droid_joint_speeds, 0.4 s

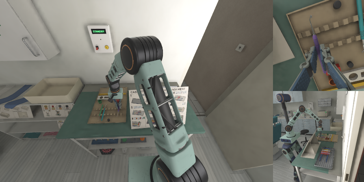R joints -25 38 7 99 -6 43 -143, 469 261 70, 0 0 -100, 3 100 0, 10. Torso joints 421. Base. Camera 2 131 682, 72 -3 -69, -4 -100 0

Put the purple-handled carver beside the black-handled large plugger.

[0.01, 0.28, -0.30, -0.73, 0.26, 0.45, 0.63, 0.95, -0.002, 0.000, 0.000, 0.000]
